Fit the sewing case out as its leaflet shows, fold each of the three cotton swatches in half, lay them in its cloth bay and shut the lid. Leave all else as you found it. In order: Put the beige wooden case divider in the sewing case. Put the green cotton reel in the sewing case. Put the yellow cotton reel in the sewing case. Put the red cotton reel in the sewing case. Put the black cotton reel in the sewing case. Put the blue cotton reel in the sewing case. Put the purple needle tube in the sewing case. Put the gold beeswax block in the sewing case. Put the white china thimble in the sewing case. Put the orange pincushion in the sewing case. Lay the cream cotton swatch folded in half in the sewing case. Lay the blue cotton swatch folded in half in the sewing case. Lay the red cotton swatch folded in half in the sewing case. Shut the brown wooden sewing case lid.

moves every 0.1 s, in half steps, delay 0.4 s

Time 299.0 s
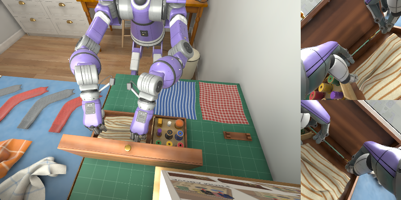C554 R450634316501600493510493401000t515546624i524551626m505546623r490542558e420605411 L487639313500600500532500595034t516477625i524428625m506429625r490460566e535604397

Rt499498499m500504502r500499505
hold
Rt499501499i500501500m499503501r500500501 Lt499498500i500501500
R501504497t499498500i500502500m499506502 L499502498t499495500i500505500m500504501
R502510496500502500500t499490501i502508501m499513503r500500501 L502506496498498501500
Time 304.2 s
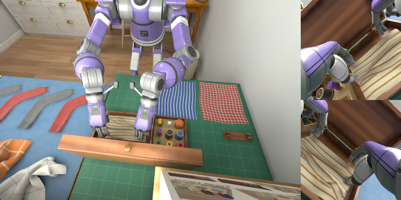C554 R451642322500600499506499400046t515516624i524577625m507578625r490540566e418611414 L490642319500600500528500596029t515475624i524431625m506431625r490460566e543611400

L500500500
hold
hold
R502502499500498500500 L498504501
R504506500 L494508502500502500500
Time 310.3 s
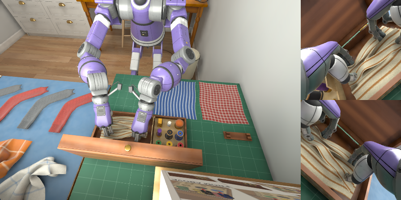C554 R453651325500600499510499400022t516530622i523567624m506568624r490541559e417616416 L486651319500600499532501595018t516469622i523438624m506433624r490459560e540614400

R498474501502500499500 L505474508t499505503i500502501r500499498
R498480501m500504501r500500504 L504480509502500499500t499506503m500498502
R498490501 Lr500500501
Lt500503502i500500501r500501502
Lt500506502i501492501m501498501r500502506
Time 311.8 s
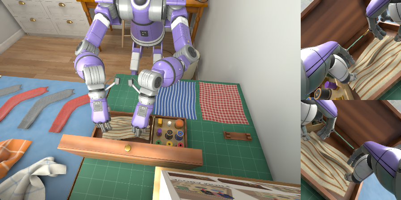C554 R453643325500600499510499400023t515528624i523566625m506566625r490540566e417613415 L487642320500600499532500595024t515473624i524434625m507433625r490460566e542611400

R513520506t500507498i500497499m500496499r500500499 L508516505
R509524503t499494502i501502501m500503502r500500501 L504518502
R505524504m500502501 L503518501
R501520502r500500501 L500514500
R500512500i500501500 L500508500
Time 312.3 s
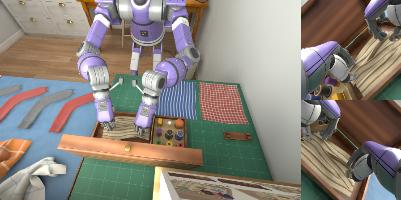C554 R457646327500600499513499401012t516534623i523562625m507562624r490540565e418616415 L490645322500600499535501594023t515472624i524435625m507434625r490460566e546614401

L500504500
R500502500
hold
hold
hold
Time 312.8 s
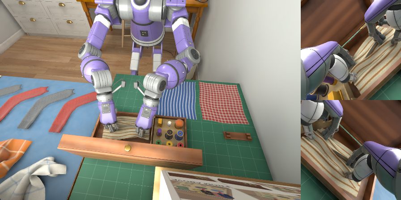C554 R458650328500600499513499401018t515530625i524563625m507563625r490540566e418618416 L490648322500600499535501594023t515472624i524435625m507434625r490460566e546615402

hold
hold
L500498500
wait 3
Rt500506500i500496500m500495500 Lt500497500i500504500m500505500
Lt500496500i500505500
Rt500506500i500496500m500495500 Li500505500m500505500
Rt500506500i500495500m500494500 Lt500497500i500505500m500505500
Rt500505500m500495500 Lt500497500i500505500m500505500
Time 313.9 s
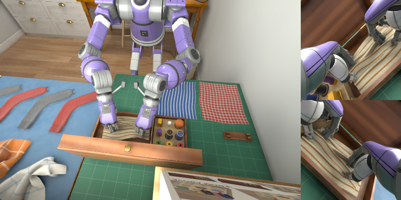C554 R458650328500600499513499401019t515530625i524564625m507564625r490540566e418618416 L491648322500600499535501594022t515472624i524435625m507434625r490460566e547615402

Rt500505500i500495500m500494500 Lt500497500i500505500m500505500
Rt500506500i500495500m500494500 Lt500497500i500505500m500505500
Rt500507500i500495500m500494500 Lt500497500i500505500m500505500
Ri500494500m500493499 Lt500496501i500506500m500506500
Rt500505498i500494499 Li500506499m500506499
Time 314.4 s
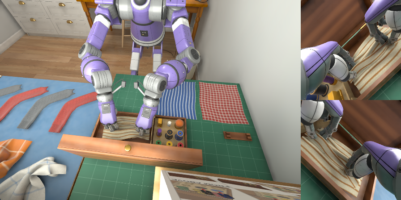C554 R458650328500600499513499401002t515539625i524557625m507555626r490540566e418618416 L491648322500600499535501594009t515467624i524443625m507443625r490460566e547615402

Rt500506498i499496499m499495498 Lt499495500i499505499m500506500
Rt500513496i498496498m498493496r500500499 Lt499493500i499504499
Rt501518495i498495498m498492496r500500497 Lt499491499
Rt501519495m499491496 Lt500492498m499504498
Rr500500497 Lt500488496i498506498m498507496r500500498
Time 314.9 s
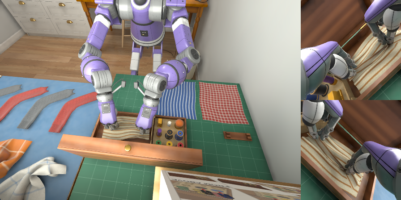C554 R458650328500600499513499401000t515539626i525551626m508551627r490540566e418617416 L491648322500600499535501594000t516463625i525450626m507450626r490460566e546615402

Rr500500497 Lt500485494i497508497m498508495r500500497
hold
Rr500500497 Lr500500497
Rr500501497 Lr500500497
hold
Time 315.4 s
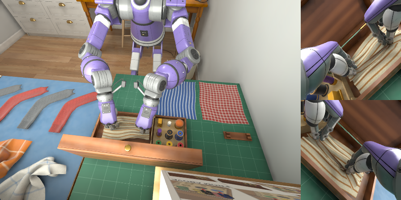C554 R458650328500600499513499401000t515541626i525552626m507552628r490540562e418617416 L490648322500600499535501594000t516462626i525450626m506451627r490460565e546615402

Rr500501497 Lr500500497
Rr500501498
Lr500499497
R500500500t502521493i497492497m498489494r500501499 L502498499t501481494i497508497m500508496
R500496500 L502494499t501480493i497509496m500509495
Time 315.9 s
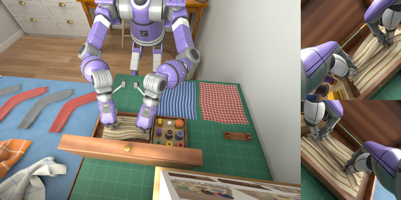C554 R458650328500600499513499401000t515541626i525552626m507552628r490541558e418617416 L490648322500600499535501594000t515462625i524451625m506452626r490460560e546615402

R499488498t502521493 L502488499r500499499
R497478499 L500484500
R498470501 L500478500r500499499
R498466501 L500474500r500499499
R499470498 L500478500r500499499
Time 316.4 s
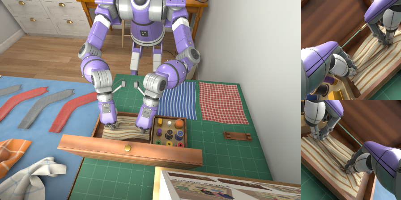C554 R458650328500600499513499401000t515542626i524552626m506551627r490543556e418617416 L491647322500600499535501594000t516462625i525451625m508452626r490459557e547615402

R500482500 L501486502
hold
R500500500
hold
hold
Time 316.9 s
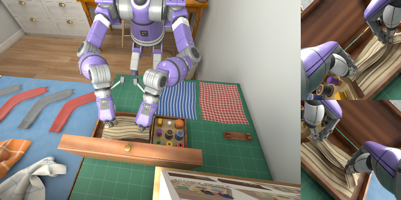C554 R458642328500600499513499401000t515542626i524553626m506551627r490543556e418614415 L491642322500600499535501594000t516462625i525450625m508451626r490457556e546613401

hold
R499484498t502523492i498490496m499488493 L500484500t501479492
R498464497497500499500t502524491 L500466500498500501500t501478492i496510496m497510494
R498444497493500500500m500488493 L500444504495500503500i496511496
R499434498493500500500 L503434505492500503500
R500426500492500498500 L503426505492500503500
R499426503490500499500i496490496e487468494 L503426508492500503500
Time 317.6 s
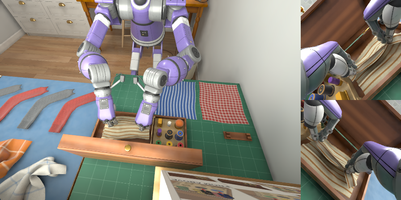C554 R458640327500600499513499401000t515543626i525552626m504551627r490543556e418613414 L491640322500600498535502594000t516462625i525450625m508451626r490457556e547611400

R497428507490500499500 L500426512491500504500
R496428512489500498500 L500428512489500505500e514474496
R495428515489500498500 L501428513489500505500e517472496
R498432518488498500500 L499430517491500504500
R497430521490500499500 L499430520491500504500
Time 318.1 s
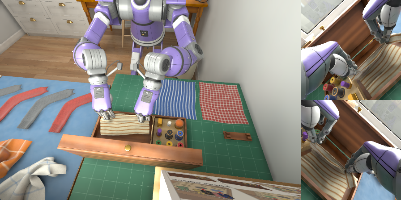C554 R458622327501600491513491401000t515544625i525552626m505551627r490543556e415606413 L491622324497600492535509593000t516462626i526451625m508451626r490457556e549606399

R496432527489500498500 L500432526491500504500
R496444538490500499500 L501444538491500504500
R499460550490500499500 L501462549491500504500
R500484562492500498500 L502486563492502503500
R501508568494500499500 L504508569494502502500
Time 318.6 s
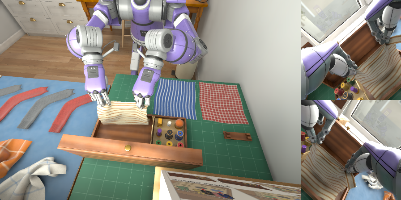C554 R457603331503598481512481403000t515544625i525552626m505551627r490543556e411601413 L490603328493598482534520592000t516462626i526451625m508451626r490457556e552600399

R502522570497500499500 L505522571
R506528568 L507528567
R506534565 L508534564
R507540562e476528525 L507540562e529526519
R506546561 L507546559e530526521
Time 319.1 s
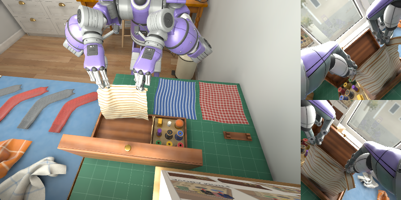C554 R457598346504596472512472405000t515544625i525552626m505551627r490543556e404606418 L490598342490596474534528590000t516462626i526451625m508451626r490457556e560604401

R505550556 L508548557
R506554553 L507552555
R505556552506500501500 L508556552504500500500
R505556549508500502500 L505558549506500498500
R506558546508500502500 L506560546508500497500
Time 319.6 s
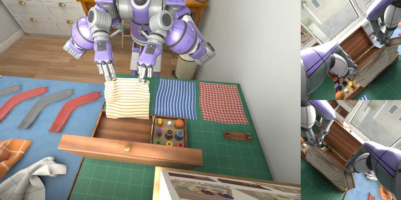C554 R459607362504596472512472405000t515544625i525552626m505551627r490543556e398614424 L492607359490596474534528590000t516462626i526451625m508451626r490457556e567611407

R505560544508500502500 L505560544509500496500
R503562546508498502500 L505560544509500496500
R505560544511498502500 L505560544511500495500
R505560544513500501500e492522524 L505560544511500495500e513520520
R504562543514500503500 L505562544513500494500
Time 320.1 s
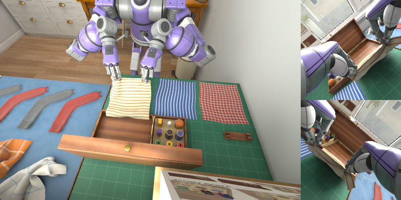C554 R461621375503597476512476404000t515544625i525552626m505551627r490543556e396623431 L494621372491597477534525591000t516462626i526451625m508451626r490457556e571620413

R503562541514500503500 L506562542513500494500
R505558537513500501500 L505558537511500495500
R505552533510500501500 L505552533509500496500
R503542527508500502500 L503542527508502497500
R500532519507500500500 L503530519506502498500
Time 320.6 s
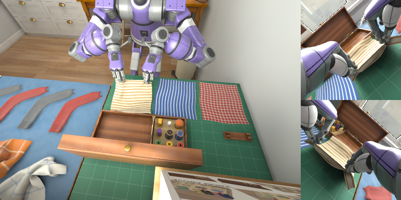C554 R462637387502599485513485402000t515544625i525552626m505551627r490543556e394629437 L495636383495599486534515593000t516462626i526451625m508451626r490457556e574626418

R499518510 L502516511
hold
L500502500502500499500
R500502500
hold
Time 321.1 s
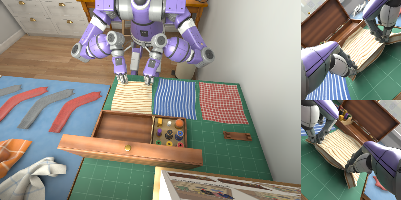C554 R463647394501600493513493401000t515544625i525552626m505551627r490543556e393634442 L496647390497600493535508593000t516462626i526451625m508451626r490457556e576630423

Rt502521492i497490496 Li495509497
R500502500501500502500t501511496i498497498m501496496r500499502 Lt500487495i498501499m498502497r500501502
Rt500492499i500511500m501511498r500498506 L501504502t499504498i499489501m500488499r500501505
R499504503t500481499i500518500m501519499r500499507 L501504502502500499500t499516499i500480500m499483499r500503509
Rt500480499i500516500m500518499r500500507 Lt499520500i499480500m499479500r500502508
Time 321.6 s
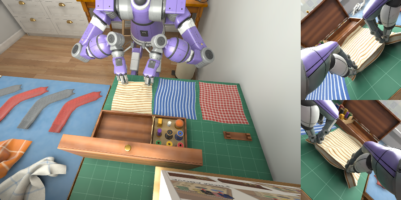C554 R463647394501600493513493401000t515544625i525552626m505551627r490543556e393634442 L496647390497600493535507594000t516462626i526451625m508451626r490457556e575630422

R501504502502500499500t499481499i499512499m500513500r500499505 L498502501502500499500t499515500i499486499
R501502502503500501500t499491500i499505499m500505500 L499502503t500506500r500500502
R501502502 L499502503t500501500
hold
hold
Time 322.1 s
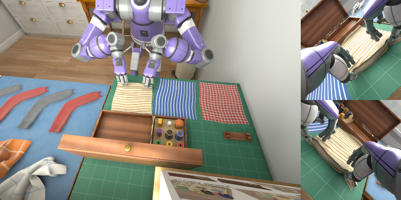C554 R463648395501600494513494401030t516525624i525571626m506571625r490541565e393634442 L496648391498600494535506594033t515478624i524429626m507430625r490460565e575630422

hold
R500488500 L500490500
R497476499502502499500 L501478497503498501500
R492468488502504499500 L498470489
R488468474 L499468479502496499500
R487478461501502502500 L497476466502496499500
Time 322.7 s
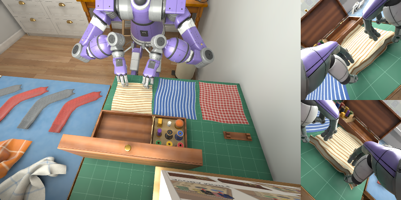C554 R463648395500600495513495401036t515521624i524573625m506572625r490540566e394634441 L496648391498600495535506594036t515479624i524428625m506427625r490460566e575630422

R487488454503502501500e499480484 L496486457502496499500
R486498449503504501500 L496498453502498499500
R486504449503504501500 L496504453502496499500
R488512453503504501500 L496512457502496499500e493492490
R489516462502504499500 L496516464503496501500
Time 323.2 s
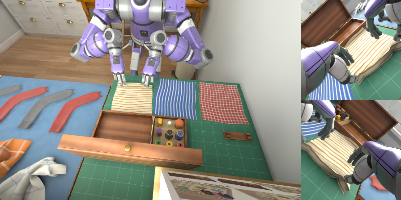C554 R460641389500600496511496401036t515521624i524573625m506572625r490540566e395630437 L495641386499600496532504595036t515479624i524428625m506427625r490460566e571627417

R492516472500504500500 L500516474
R494512480 L499512484502498499500
R498508489 L499508491
R500504496500500500500
hold
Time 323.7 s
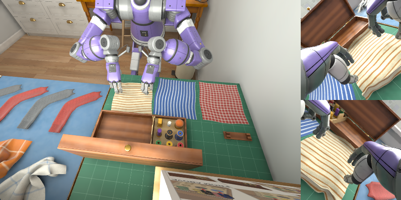C554 R457644377500600499507499400036t515521624i524573625m506572625r490540566e396629435 L494643375499600499529501596036t515479624i524428625m506427625r490460566e570626415

hold
R500506500 L500506500
R501514497 L500514500
R501522497 L502522499
R500526496 L502528499498500501500
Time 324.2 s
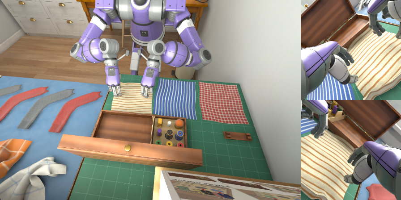C554 R457645375500600499506499400036t515521624i524573625m506572625r490540566e396629435 L494645373500600499528501596036t515479624i524428625m506427625r490460566e569626415

R499530498 L500530500
R499530498 L500528500
R500522500 L500522500
R500516500 L500516500
L500508500
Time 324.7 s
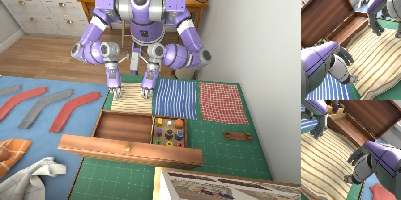C554 R457651374500600499506499400036t515521624i524573625m506572625r490540566e396631437 L495651373500600499528501596036t515479624i524428625m506427625r490460566e570629418

Rt501500500
hold
hold
Rt501505500i500495500m500495500 Lt500495500i500504500m500505500
Ri500491500 Li500509500
Ri500496500m500495500 Li500504500m500505500
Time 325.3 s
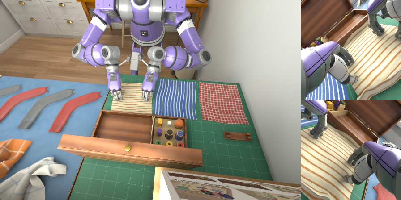C554 R457653374500600499506499400036t514521624i524573625m506572625r490540566e396632438 L494653373500600499528501596036t515479624i524428625m506427625r490460566e570630419

Ri500496500m500495500 Lt500495500i500504500m500505500
Rt501505500i500497500m500496500 Lt500494500i500503500m500505500
hold
Rt501506500 Lt500493499
Rt501507500 Lm500501500
Rt501505499i500501500 Lt501489498i499502500m500503499r500499498
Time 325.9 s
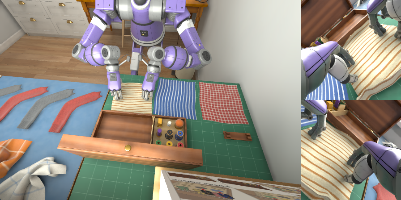C554 R457653375500600499507499400028t514522624i524566625m506566625r490540566e396632438 L495653374500600499528501596028t515477625i524434625m506434625r490460566e570630419

Rt501508498i500498499m500497499 Lt501486497i499504499m500505498r500500497
Rt501513497i499495499m500495498r500500497
Rt501514497m500494498 Lt501488497i500503499m500503499r500500497
Rr500500497 Lr500500497
Rr500500497
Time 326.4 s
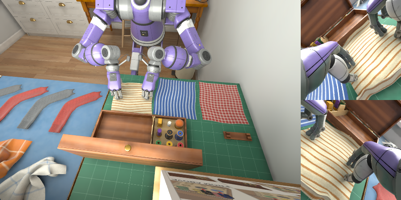C554 R457653375500600499507499400025t514523625i524563625m506563625r490540566e396632438 L495653374500600499528501596020t515474624i523439625m506440624r490459564e570630419

Rt501508498i500499500 Lt500500501r500499497
R499506498r500500497 Lt500503501i500499501m500499501
Rt501505499r500501497 Lt500504501
Rt501501501m500500501 Lt499504501r500499500
Rt500498501i500501501m500501501 Lr500500502
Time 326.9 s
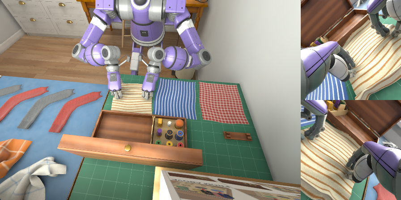C554 R457654375500600499507499400011t515532623i523558624m506558623r490540561e396632438 L494654373499600498528502596005t516463622i523442624m506442623r490460560e571630419

Rt500497501r500501500 Lt499503501i501498501m500499501r500500503
Rt500496501m500500501r500500502 Lr500501503
Ri501502501m500500501r500500503 Lr500501503
hold
Rr500500503 L500504500502500499500r500500502
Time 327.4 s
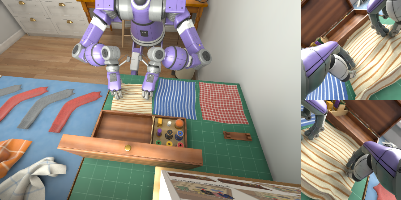C554 R457654374500600498507498400006t515536622i523557624m506558624r490541558e396632438 L494653373499600498528502596008t516465623i523442624m506441624r490459560e571630419

R500504500510500501500t500497502 L500502500509500496500t500503501
R500502500517500501500r500499502 L499502498517500494500r500500501
R500502500514500500500r500499502 L497502499514500496500
R500502500507500500500i500500501m500499500 L498502501r500500501
R501504502t500498500i500507501m500506501r500500503
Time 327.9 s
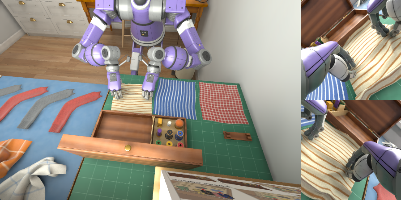C554 R457653374500600500506500400009t515534623i523557625m507558625r490541562e396632438 L495653373500600500528500596011t515467623i524441625m506441625r490459564e570630418

R501504502i500508501r500500502
Rt500501499i501507500m500503500
R499504503t500496500i501512501m500508501 L500502504t500501500i500498500m500499500
R499504506i501512501m500509501 L502502506t500503500i500495500m500495500r500500501
R500502507i501512501m500509501 L501502509t500505500i500493500m500493500
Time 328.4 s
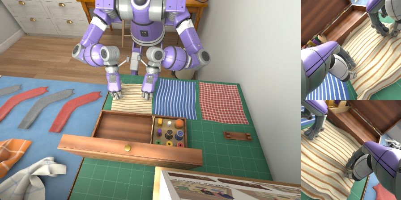C554 R457653374500600506506506400014t515531625i523559625m506561625r490540566e397631436 L495653373502600506528494596012t515468624i524441625m506441625r490459565e568629417

R499504506i501510501m500507501 L501502509i500494500m500493500
R499504503i501508501m500505501 L502502506i500495500
Li500496501
R500506500496500500500i501505501 L500504500497500502500
R498506501490500499500e489500512 L500506500492500503500i501498501
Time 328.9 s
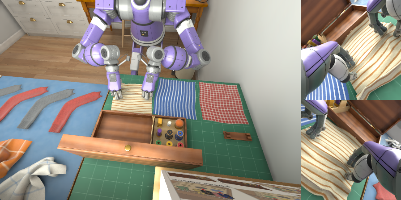C554 R457653376500600506506506400026t515527625i524568625m506568625r490540566e397631436 L495653375502600506528494596023t515473624i523435625m506435625r490459566e569629417

R499508503487500499500i501503502m500502501 L501506502488500503500
R499508503487500499500 L501506502488500503500i501497501
Rt500505499i499500500m500499500 L501506502491500504500
Rt501513497i499493498m500494498r500500498 L500506500
Rt502518495i498490497m500491497r500500497 Lt500501501i500501500
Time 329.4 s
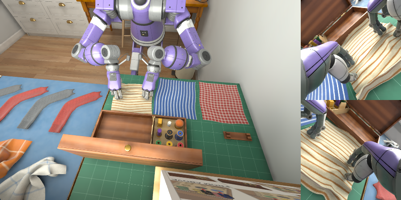C554 R457653376500600500506500400029t515527625i524571625m506570625r490540566e395632439 L495653375500600501528499596025t515473624i524434625m506433625r490459566e571630419

R501508497498500501500
Rt501511497i500497499r500500497
Rt500500501i500501501m500500501r500500497
Rt499495502m500501501
Rt499495502m500501501r500500497
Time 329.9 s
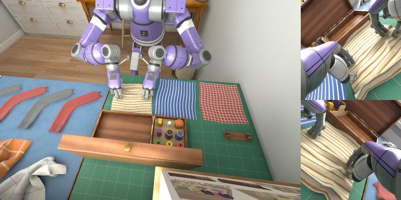C554 R457654376500600497507497400008t516541621i523564624m506563623r490540563e394632440 L495653375499600497528504596026t515474624i524432626m506432625r490459566e572631420

Rt500500501i501500500m500499500 Lt500495500i500507499m500504500
R499504498t500502500i500499500r500501497
Rm500498500 Li500506500m500505500
Rt500502499i500498500m500498500r500501498 Lt500494500i500504500m500505500
Rm500498500r500501499 Li500504500
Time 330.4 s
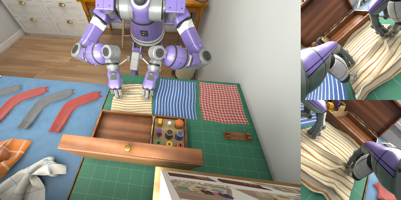C554 R457654376500600496507496400008t516540622i523563624m506563624r490540559e394632440 L495653375499600497528503596025t515473624i524433626m506433625r490459566e572631420

Rr500501499 L501508497499500498500t501493499i500505500m500505500
Rt500502500r500501499 Lt501491499i500505500m500505500
Rr500501499 Li500505500m500505500
Rm500498500 Lt500491499i499506500m500505500
Ri500498500 Lt500489499i499506500m500505500
